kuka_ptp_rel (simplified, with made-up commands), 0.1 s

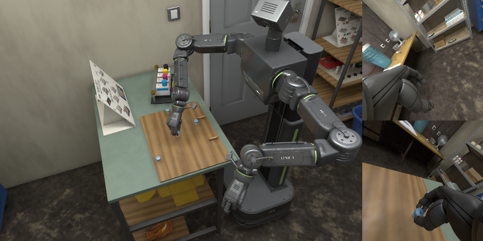R joints 90 35 -117 104 53 -33 47, 513 -48 96, 1 0 -100, 71 70 1, 14, tips 13 24 104, 21 50 105, 6 50 105, -9 34 48, -18 34 44. L joints 98 90 -100 111 57 -68 62, 472 488 230, 0 0 -100, -82 -57 0, 39, tips 13 -13 105, 20 -65 106, 6 -65 105, -9 -34 56, -18 -33 50. Torso joints 759. Base. Camera 733 930 1127, -18 -70 -69, -95 31 -7

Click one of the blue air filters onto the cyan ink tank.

R: PTP_REL {A1 2.45, A2 3.07, A3 -2.48, A4 0.45, A5 4.11, A6 2.07, A7 -5.06}
R: GRIP(0.0)
L: PTP_REL {A1 -0.03, A2 -0.01, A3 -0.01, A4 -0.05, A5 0.00, A6 0.05, A7 -0.01}
L: GRIP(39.5)
